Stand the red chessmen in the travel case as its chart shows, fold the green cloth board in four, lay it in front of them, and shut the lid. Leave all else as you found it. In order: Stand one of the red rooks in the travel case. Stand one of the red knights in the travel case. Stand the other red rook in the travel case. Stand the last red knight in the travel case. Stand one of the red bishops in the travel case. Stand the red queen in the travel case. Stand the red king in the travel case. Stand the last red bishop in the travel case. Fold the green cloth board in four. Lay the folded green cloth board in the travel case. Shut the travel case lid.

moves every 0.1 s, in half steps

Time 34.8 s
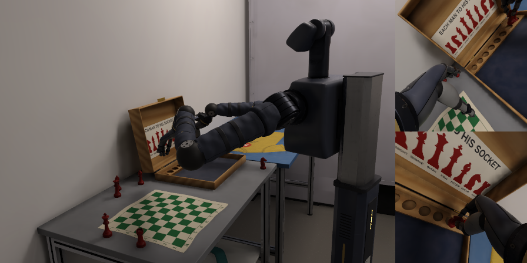C514 R490631694496600499418498557000t515536624i516558625m507545563r490543556l478542551e591580666 L471615603500600500569500428096t515512623i521394624m504394625r487393622l472396602e492584507

R488526505
R497516500
hold
R500500497
hold
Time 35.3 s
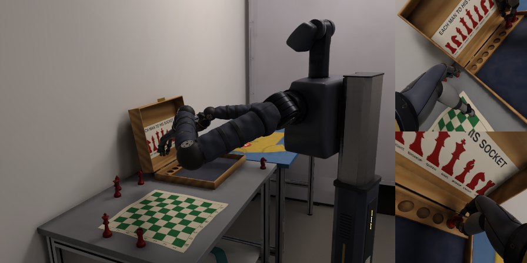C514 R488635695496600500418497558000t515536624i516558625m507545563r490543556l478542551e589580663 L471615603500600500569500428096t515512623i521394624m504394625r487393622l472396602e492584507

hold
R500504500
R500508500
R500512500
R500514500
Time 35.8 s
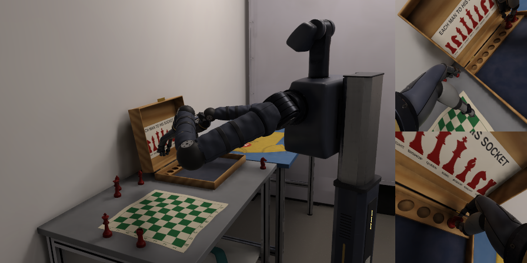C514 R488636694496600500418497558000t515536624i516558625m507545563r490543556l478542551e588581663 L471615603500600500569500428096t515512623i521394624m504394625r487393622l472396602e492584507

hold
R500502500
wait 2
Lm500501500
Li498500500m500515500r500508501l500501501
Li496500500m500547485r500538496l502520507
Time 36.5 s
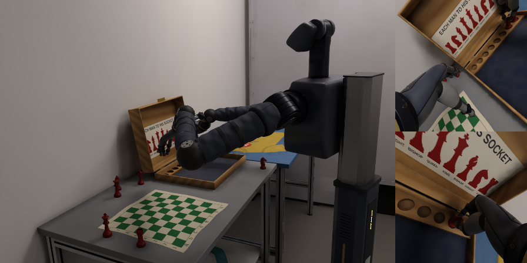C514 R488637694496600500418497558000t515536624i516558625m507545563r490543556l478542551e588581662 L471615603500600500569500428096t515512623i521394624m504395625r488393622l472396602e492584507

Li495500500m501555465r502563471l505552498
Lm502541453r502553450l507562471
Li498500500m502517465r502525452l505540452
Lr501504474l502513463
Ll500500483
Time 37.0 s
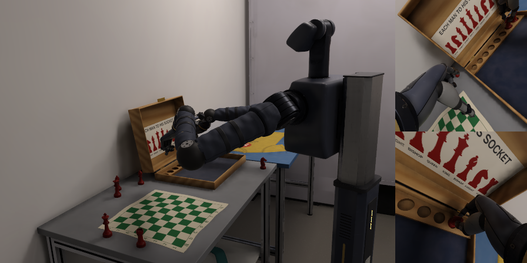C514 R488637694496600500418497558000t515536624i516558625m507545563r490543556l478542551e588581662 L471615603500600500569500428072t515512623i515395624m506456576r490460569l479462565e492584507

Lr500500498
Lm500500499r500500498l500499497
Le496486498
Le492472494
Le492470494
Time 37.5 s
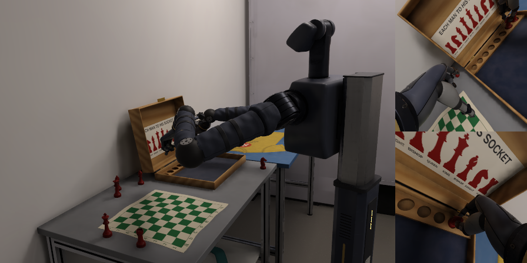C514 R488637694496600500418497558000t515536624i516558625m507545563r490543556l478542551e588582662 L471615603500600500569500428072t515512623i515394624m506457574r490460566l478461559e491581506

Ll501500500
hold
hold
R500506500
R500512500t501513496i502487496
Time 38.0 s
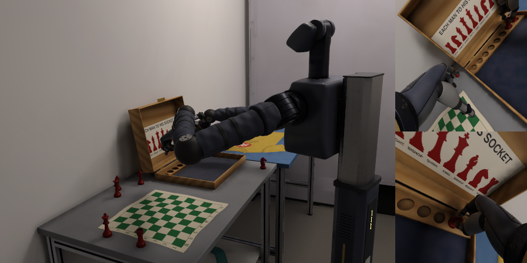C514 R488638694496600500418497558000t515536624i516558625m507545563r490543556l478542551e588582662 L471615603500600500569500428072t515512623i515394624m506457574r490460566l479461559e491579505

R500510500t501504499i501496499
Rt500499500i500501500
Rt500498500i500502500
Rt500497500i499503500
Rt500496500i499504500
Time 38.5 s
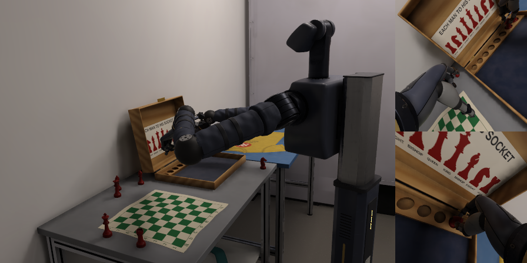C514 R488639695496600500418497558005t515533624i515561625m507545563r490543556l478542551e588582662 L471615603500600500569500428072t515512623i515394624m506457574r490460566l479461559e491579505

Rt500489500i499511500m500499505r500500503l501498503
Rt500490500m500499504r500499504l500499502
Rt500492500i500507500m500499508r500498507l501498505
Ri500503500r500499504l500499503
Rm499500506r500501504
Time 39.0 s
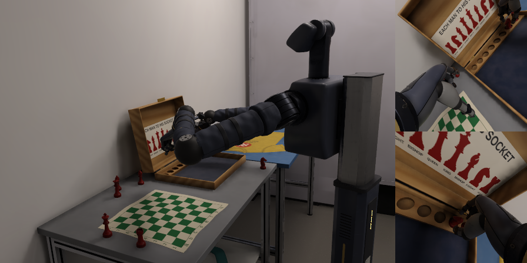C514 R488639695496600500418497558021t515522624i515572625m507543571r490541562l478540556e588582662 L471615603500600500569500428072t515512623i515394624m506457574r490460566l479461559e491579505

Rr500500502l500500502
R500496500r500500502 L499500496t500496501i500504501
R500480500m500500501 L491504484500498500500t500488501i500511501
R501458499r500499501l501500502 L482506465500496500500i500512501
R507432496r500499501 L468512440500494500500t500487500i500513500
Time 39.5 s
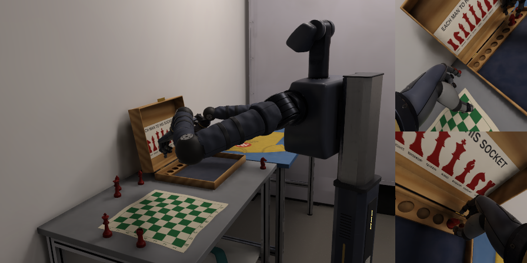C514 R488635694495600500418496558022t515521624i515573625m506543574r490541565l478539558e589581663 L469616600500600500570500429056t515502624i515405625m506457574r490460566l479461559e492578502

R516416494e525468537 L458516422501494501500t500488500i500513500
R541430480499498499500r500500501e552480553 L455516417501492501500t500486500i500513500
R569458466499496499500 L457516415501492501500t500486500i500513500
R590472468499494499500 L457516413501492501500t500488500i500511500
R599472479497494497500 L459514408500492500500t500491500i500505500
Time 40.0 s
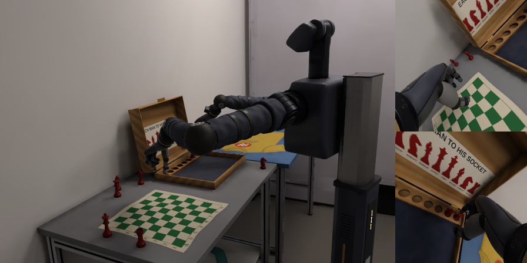C514 R501619689496600500417496555022t515521624i515573625m506543574r490540566l479539559e605579678 L457621577499600501575502434027t515483624i515425625m506457574r490460566l479461559e500565483

R602472492499494496500 L460514404500490500500t500499500i500504500
R600470502499492496500 L463514402501490501500t500498500
R600468510e593486535 L468514400501492501500t500498500i500504500
R601466514499494499500 L475512399501492501500t500499500i499500500e539442468
R601464514499492499500 L480508397501492501500t500496499i500504499
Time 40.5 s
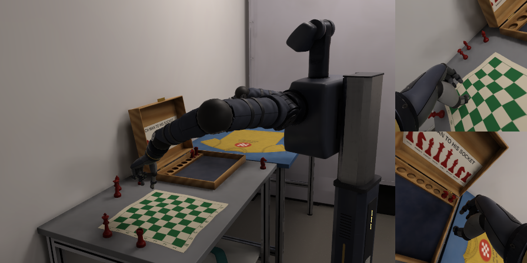C514 R529610689497600500414498551022t515521624i515573625m506543574r490540566l479539559e630577688 L448624550498600502580503440020t515478624i515430625m506457574r490460566l479461559e510547472

R601466514499492496500 L485506396501492501500t499500500i500499500
R600466516499494496500 L491506393499490501500
R598466514499494496500 L498506395500490500500
R590470514499494499500 L503502395500492500500
R579474513499494499500 L508500394501492501500
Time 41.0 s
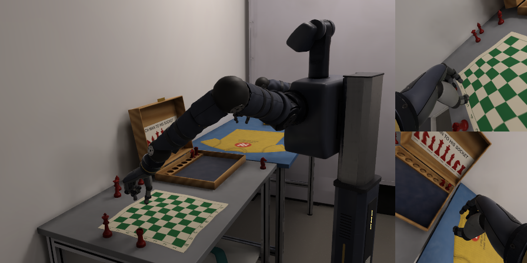C514 R557600694499600500411499545022t515521624i515573625m506543574r490540566l479539559e656572691 L446626518496600502585504448020t515478624i516429625m506457574r490460566l479461559e520532468

R560480511 L509498396501492501500
R541484507499498499500 L509500396500492500500
R520492501 L510508408500492500500
R506496500 L509516423
R501500501 L504522451t501500500
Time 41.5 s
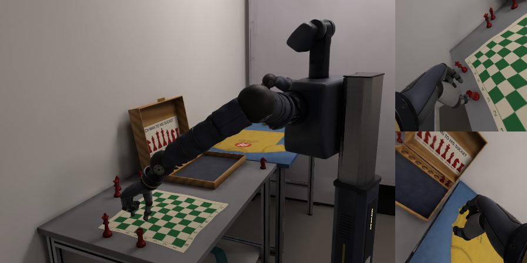C514 R565597695500600499410500544022t515521624i515573625m506543574r490540566l479539559e665570690 L449628494495600503588506453020t515478624i516429625m506457574r490460566l479461559e534537458

L501524477
L502518493
hold
L500500500500498500500
hold
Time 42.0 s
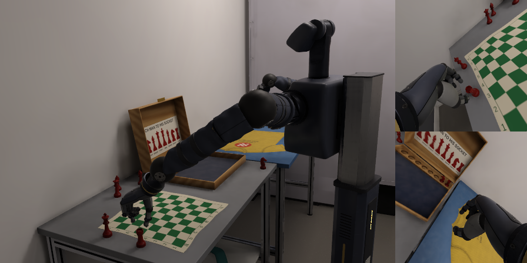C514 R565597695500600499410500544022t515521624i515573625m506543574r490540566l479539559e665570690 L449631492496600503588505454020t515478624i516429625m506457574r490460566l479461559e535540457

L500500500
hold
L499508501
L498518504
L500528506
L500536506t500497500i500502500
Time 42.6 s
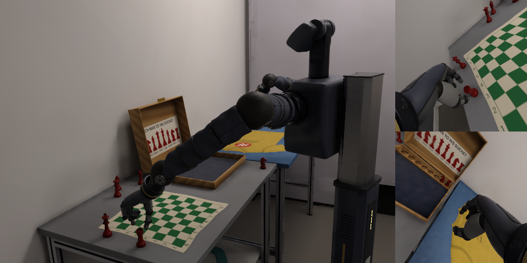C514 R565597695500600499410500544022t515521624i515573625m506543574r490540566l479539559e665570690 L449634493496600503589505454020t515478624i516429625m506457574r490460566l479461559e533542458

L499532501499500501500
L500524500t500492499i500507499m500500498r500500499l500500499
L501512499t499500500i499500500m500500501r500500501l500501500
L500504500t500494499i500506499m500500499r500500499l500500499
L500500500t500502500i500499500m500500501r500500501l500500501
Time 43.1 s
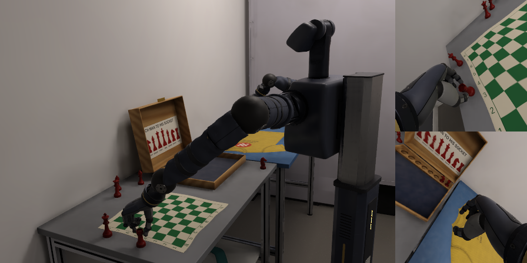C514 R565597695500600499410500544022t515521624i515573625m506543574r490540566l479539559e665570690 L449640493495600502589505454013t515473624i515432625m506457574r490460566l479461559e531544459

Lt500497500i500503500r500500499l500499500
Lt501492498i501507498m500500498r500499498l500500499
Lt501485496i502514496m500500497r500500497l501500497
Lt501484495i502516495m500500497r500500497l501499497
Lm500500497r500500497
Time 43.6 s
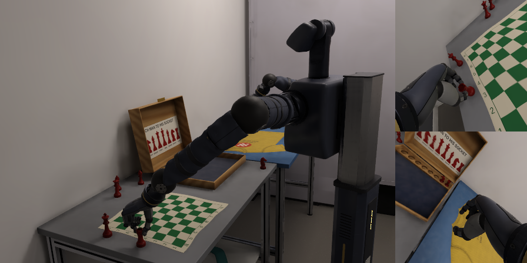C514 R565597695500600499410500544022t515521624i515573625m506543574r490540566l479539559e665570690 L449640493495600502589505454008t515469623i516436624m507457571r490460563l479460557e531544459

Lm500500497r500500497l501500498
Lm500500497r500500497l500500498
Lm500500497l500500498
Lm500500497r500499497l500500498
L500498500
